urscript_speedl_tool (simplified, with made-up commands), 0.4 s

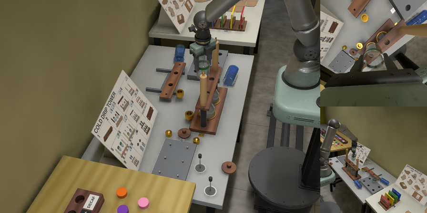R 113 938 1292, 0 100 0, 83 0 55, 58. Camera 1217, -6 67 74, 100 8 0

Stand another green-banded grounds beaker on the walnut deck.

speedl(in_tool([-0.113, -0.037, 0.031, 0.01, -0.02, 0.25]), a=5)
rq_move(144)
